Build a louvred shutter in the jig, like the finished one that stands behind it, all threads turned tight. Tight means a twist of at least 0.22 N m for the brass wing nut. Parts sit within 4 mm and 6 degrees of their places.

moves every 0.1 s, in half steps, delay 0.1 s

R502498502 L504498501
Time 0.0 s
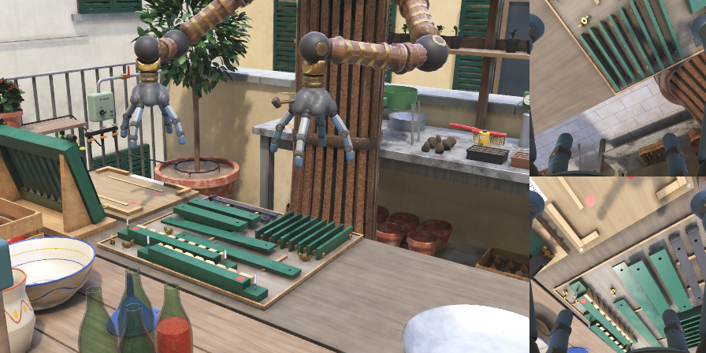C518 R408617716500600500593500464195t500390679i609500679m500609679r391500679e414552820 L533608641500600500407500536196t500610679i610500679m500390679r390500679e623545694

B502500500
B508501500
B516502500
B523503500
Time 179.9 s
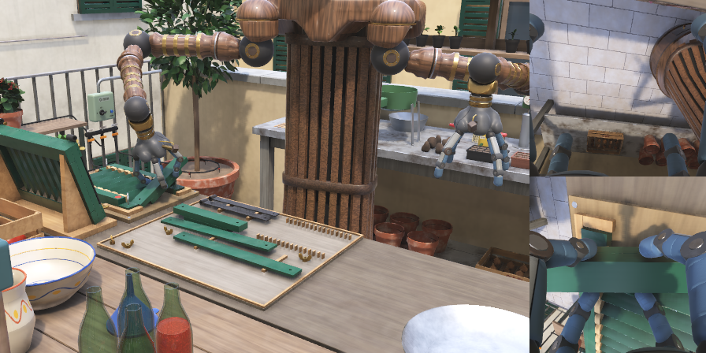C518 R410659736519592534406527480071t500455679i546500679m500546679r452500679e381552807 L647620645500600500405500469196t500610679i610500679m500390679r390500679e713569723

Rt500500499i495500500r504500500
Ri495500500r499500500
Rt500504499i497500499m501496499r503500499
Rt500510497i489500495m501488496r512500496
Rt500515495i482501492m501480493r520500493
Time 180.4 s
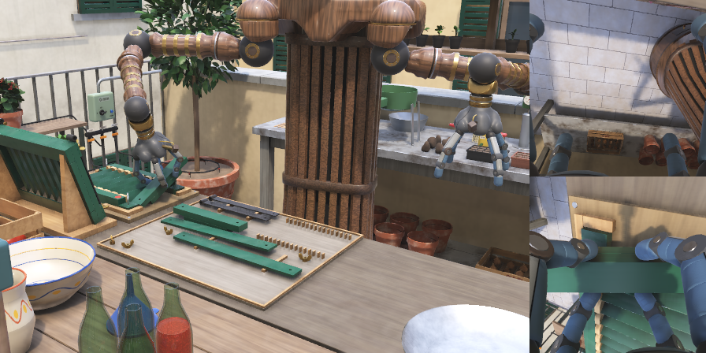C518 R410659736519592534406527480070t500457678i541499679m499546679r454500679e381552807 L648620645500600500405500469196t500610679i610500679m500390679r390500679e713569723

Rt500514495i481501492m501479493r521499493
Rt500513495i483503493r518497493
Ri485505494m504484494r517494493
R500492500m505485494
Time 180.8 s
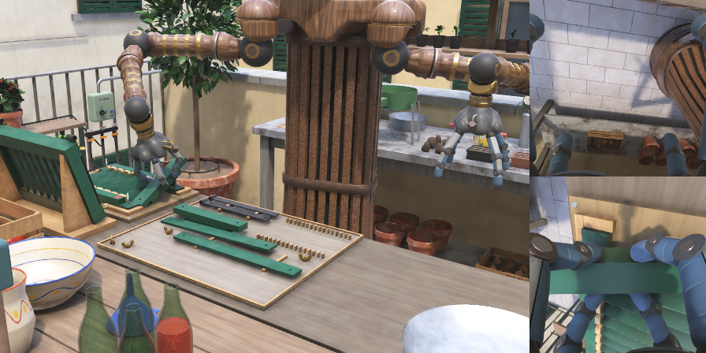C518 R410659737519592534406527480060t500461678i537497677m497540677r459504677e381552807 L647620645500600500405500469196t500610679i610500679m500390679r390500679e713569723

R500482500i485506494m506486495r516493494
R500474502
R500468502498500500500i485507494m507485495r516491494
R500470500492502503500
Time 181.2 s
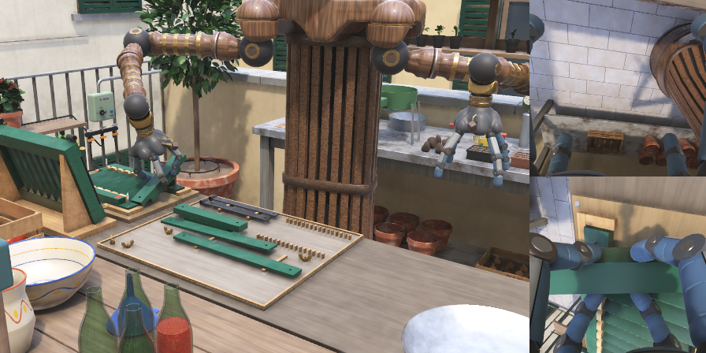C518 R410657736519592534406527480060t500461678i537497677m497540677r460504677e381550807 L647620645500600500405500469196t500610679i610500679m500390679r390500679e713569723

R500478498485504508500i485508494m507485494r516490493
R500484498481504511500
R500486498480504513500i485509494m508485494r516489493
R497488496480506513500
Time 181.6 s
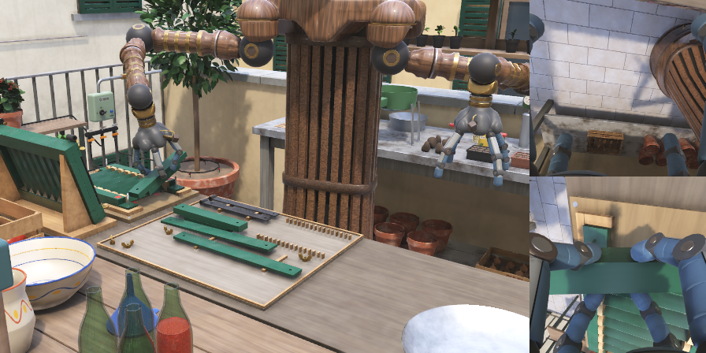C518 R410651735514596524404520479060t500461678i537497677m497540677r460503677e383547814 L648620645500600500405500469196t500610679i610500679m500390679r390500679e713569723

R497488492480506513500t500513495i485510494m509485494r516488493e511492537
R494492485480506513500e509494533
R491498477480506513500r516486493e507506519
R489506477483504510500e503514510
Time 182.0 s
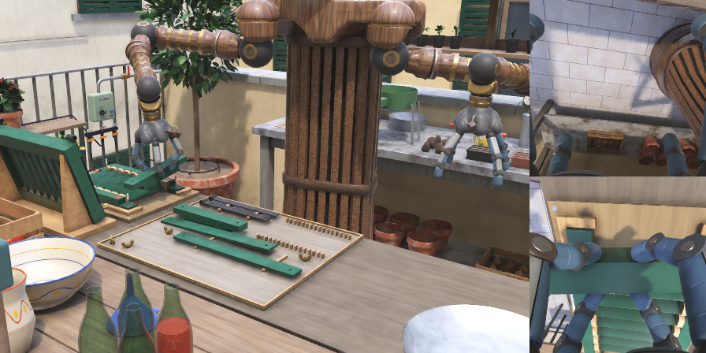C518 R409649732505599509402507482060t500461678i537497677m497540677r459503677e385545823 L648620645500600500405500469196t500610679i610500679m500390679r390500679e713569723

R492516485489502506500i485511494m510485494e501516506
R495522493494502503500
R500524498
R500518502i485512494m511485494
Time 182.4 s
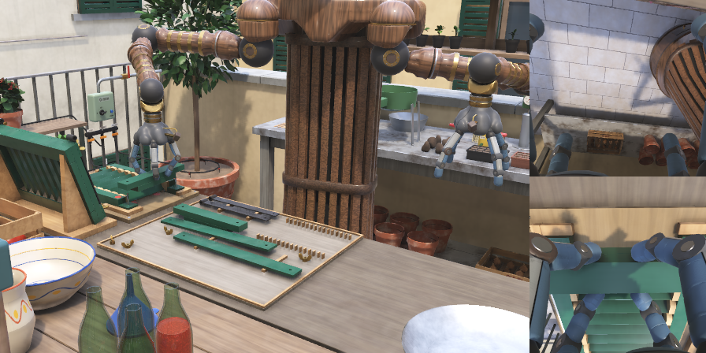C518 R407653728500600500401500484060t500461678i537497677m497540677r459503677e385549824 L647620645500600500405500469196t500610679i610500679m500390679r390500679e713569723

hold
R502498502498500500500
Ri485513494m512485494
R500498502
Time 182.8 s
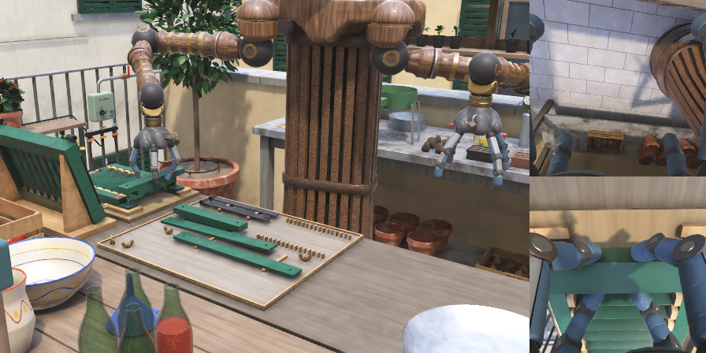C518 R407656728500600500401500484060t500461678i537497677m497540677r459503677e385551824 L647620645500600500405500469196t500610679i610500679m500390679r390500679e713569723

hold
R501502504502500498500m513485494r515486494
R501504504
R501502504502500498500
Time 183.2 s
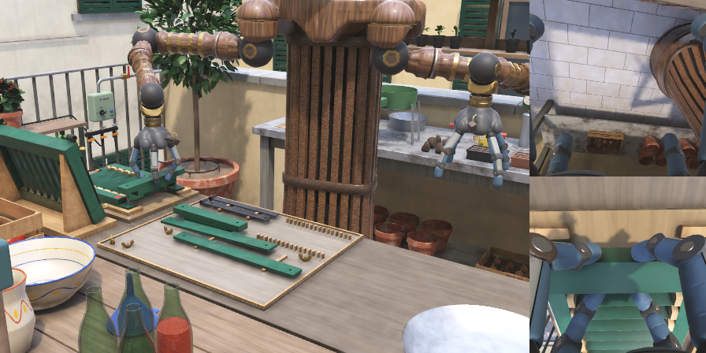C518 R407656728500600500401500484060t500461678i537498678m497540677r459503677e385551824 L648620645500600500405500469196t500610679i610500679m500390679r390500679e713569723

R499502504502500498500
R498504502502502498500
R496506501
R496504499500502500500
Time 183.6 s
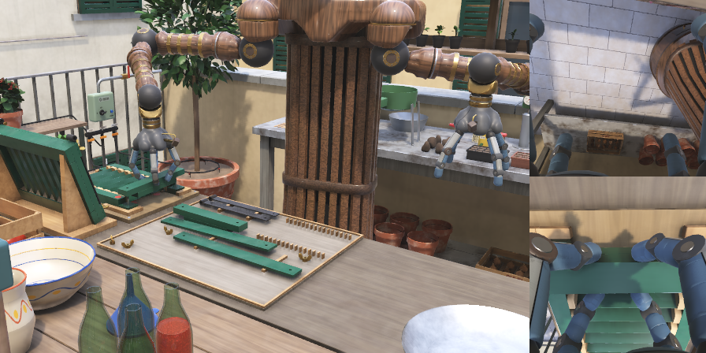C518 R406657728502600501401503485060t500461678i537498678m497540677r459503677e385552824 L648620645500600500405500469196t500610679i610500679m500390679r390500679e713569723

R496504501
R498504502498500502500
R499504504498498502500
R499504504498496500500
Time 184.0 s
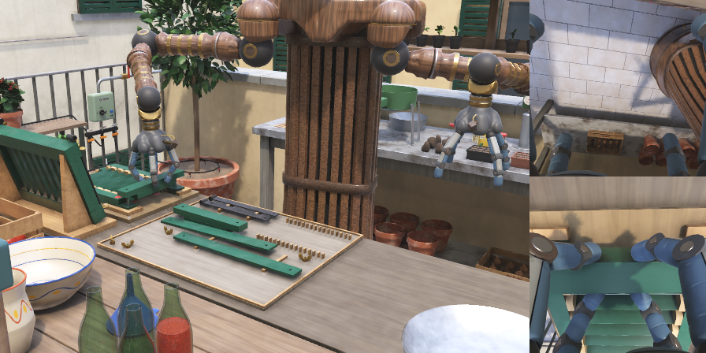C518 R406658728502600501401503485060t500461678i537497678m497540677r459503678e385553824 L648620645500600500405500469196t500610679i610500679m500390679r390500679e713569723

R501504504498498500500
R503504504496500503500
R502504502i484513493m514484493
hold
